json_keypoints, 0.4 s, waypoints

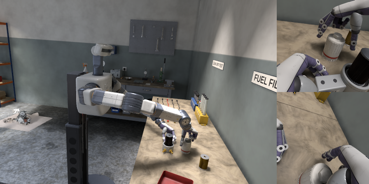R 706 -145 952, 0 0 -100, 65 76 0, 96, tips 15 -11 123, 23 103 125, 6 104 126, -10 41 64, -22 39 57. L 595 -81 902, 0 -77 -64, -100 0 0, 30, tips 15 -25 124, 24 -69 126, 6 -70 125, -10 -43 56, -22 -42 51. Base. Camera 515 -1205 1531, -13 96 -26, 99 15 7
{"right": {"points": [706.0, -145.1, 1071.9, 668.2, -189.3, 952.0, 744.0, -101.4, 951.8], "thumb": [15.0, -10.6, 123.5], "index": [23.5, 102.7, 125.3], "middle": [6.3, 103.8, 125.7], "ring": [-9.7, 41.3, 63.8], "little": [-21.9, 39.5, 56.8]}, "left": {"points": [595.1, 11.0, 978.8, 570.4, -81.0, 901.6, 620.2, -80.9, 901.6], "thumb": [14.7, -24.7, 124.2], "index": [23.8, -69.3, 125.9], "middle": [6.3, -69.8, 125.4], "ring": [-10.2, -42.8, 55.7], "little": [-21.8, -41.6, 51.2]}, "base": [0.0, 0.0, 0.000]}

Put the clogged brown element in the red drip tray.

{"right": {"points": [700.6, -150.9, 1137.9, 660.7, -189.1, 1016.7, 740.9, -105.5, 1019.3], "thumb": [15.1, -12.5, 123.3], "index": [23.6, 105.5, 124.8], "middle": [6.2, 105.9, 125.5], "ring": [-9.7, 40.1, 65.5], "little": [-20.9, 39.5, 58.8]}, "left": {"points": [595.4, 11.2, 977.7, 563.1, -80.7, 900.3, 628.3, -80.4, 900.2], "thumb": [14.7, -16.6, 124.2], "index": [23.5, -75.8, 125.8], "middle": [6.2, -78.0, 125.5], "ring": [-10.2, -40.8, 61.7], "little": [-21.8, -40.6, 54.2]}}
